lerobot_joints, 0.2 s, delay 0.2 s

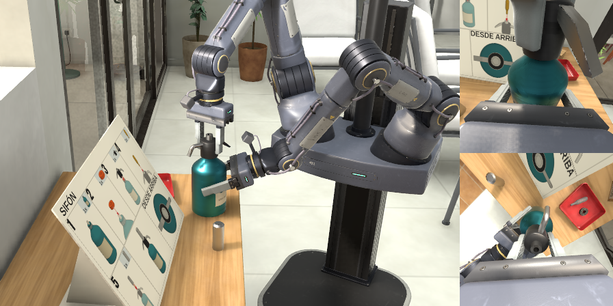R joints -28 25 -40 103 -4 55 -3, 440 -269 187, -1 0 -100, -5 -100 0, 45. L joints -32 74 10 99 -12 -42 -22, 444 -274 83, 47 -80 -37, -86 -50 0, 89. Torso joints 481. Base. Camera 1546 359 773, -80 -41 -43, -47 88 3
{"right_j1.pos": -28.4, "right_j2.pos": 25.4, "right_j3.pos": -40.5, "right_j4.pos": 102.6, "right_j5.pos": -4.3, "right_j6.pos": 54.8, "right_j7.pos": -3.5, "right_grip.pos": 41, "left_j1.pos": -32.3, "left_j2.pos": 73.6, "left_j3.pos": 9.8, "left_j4.pos": 99.1, "left_j5.pos": -12.2, "left_j6.pos": -41.8, "left_j7.pos": -22.4, "left_grip.pos": 81, "t1.pos": 480.8, "forward.pos": 0.0, "left.pos": 0.0, "turn_left.pos": 0.0}

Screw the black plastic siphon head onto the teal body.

{"right_j1.pos": -30.8, "right_j2.pos": 26.2, "right_j3.pos": -44.0, "right_j4.pos": 102.7, "right_j5.pos": -2.0, "right_j6.pos": 54.7, "right_j7.pos": 10.4, "right_grip.pos": 31, "left_j1.pos": -32.1, "left_j2.pos": 73.5, "left_j3.pos": 9.9, "left_j4.pos": 99.0, "left_j5.pos": -12.8, "left_j6.pos": -41.3, "left_j7.pos": -22.3, "left_grip.pos": 71, "t1.pos": 480.7, "forward.pos": 0.0, "left.pos": -0.1, "turn_left.pos": 0.0}
